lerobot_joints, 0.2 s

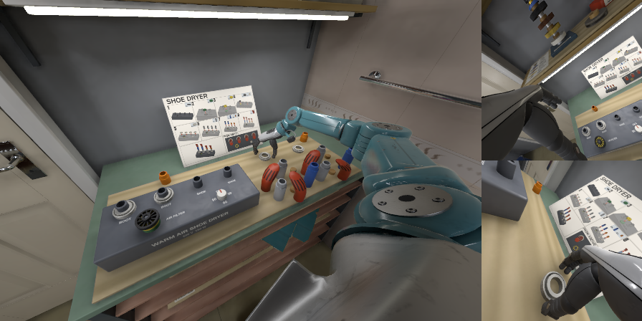R joints 58 75 -56 67 109 -53 -46, 514 -543 32, 0 1 -100, 91 42 0, 70, tips 16 5 125, 21 90 126, 4 89 126. L joints 155 -13 -76 42 -84 110 -121, 402 -79 548, 0 0 -100, -100 0 0, 96, tips 15 12 123, 21 -106 124, 4 -106 125. Torso joints 279. Base. Camera 143 -57 493, 57 -51 -64, -67 -74 0
{"right_j1.pos": 58.1, "right_j2.pos": 74.9, "right_j3.pos": -56.1, "right_j4.pos": 67.3, "right_j5.pos": 109.3, "right_j6.pos": -52.7, "right_j7.pos": -45.8, "right_grip.pos": 73, "right_thumb_x.pos": 15.5, "right_thumb_y.pos": 4.9, "right_thumb_z.pos": 124.8, "right_index_x.pos": 21.5, "right_index_y.pos": 89.6, "right_index_z.pos": 125.5, "right_middle_x.pos": 4.5, "right_middle_y.pos": 89.5, "right_middle_z.pos": 125.7, "left_j1.pos": 154.7, "left_j2.pos": -13.2, "left_j3.pos": -76.4, "left_j4.pos": 42.2, "left_j5.pos": -83.6, "left_j6.pos": 109.7, "left_j7.pos": -121.3, "left_grip.pos": 100, "left_thumb_x.pos": 15.2, "left_thumb_y.pos": 12.0, "left_thumb_z.pos": 123.1, "left_index_x.pos": 21.2, "left_index_y.pos": -105.7, "left_index_z.pos": 124.2, "left_middle_x.pos": 4.1, "left_middle_y.pos": -106.2, "left_middle_z.pos": 125.3, "t1.pos": 278.8, "forward.pos": 0.0, "left.pos": 0.0, "turn_left.pos": 0.0}

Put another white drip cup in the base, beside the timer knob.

{"right_j1.pos": 59.8, "right_j2.pos": 74.9, "right_j3.pos": -59.8, "right_j4.pos": 66.8, "right_j5.pos": 111.0, "right_j6.pos": -51.2, "right_j7.pos": -46.9, "right_grip.pos": 66, "right_thumb_x.pos": 15.5, "right_thumb_y.pos": 6.7, "right_thumb_z.pos": 124.8, "right_index_x.pos": 21.5, "right_index_y.pos": 85.2, "right_index_z.pos": 125.5, "right_middle_x.pos": 4.5, "right_middle_y.pos": 84.6, "right_middle_z.pos": 125.7, "left_j1.pos": 154.7, "left_j2.pos": -13.1, "left_j3.pos": -76.4, "left_j4.pos": 42.3, "left_j5.pos": -83.6, "left_j6.pos": 109.7, "left_j7.pos": -121.2, "left_grip.pos": 100, "left_thumb_x.pos": 15.2, "left_thumb_y.pos": 12.0, "left_thumb_z.pos": 123.1, "left_index_x.pos": 21.2, "left_index_y.pos": -105.7, "left_index_z.pos": 124.2, "left_middle_x.pos": 4.1, "left_middle_y.pos": -106.2, "left_middle_z.pos": 125.3, "t1.pos": 279.1, "forward.pos": 0.0, "left.pos": 0.0, "turn_left.pos": 0.0}
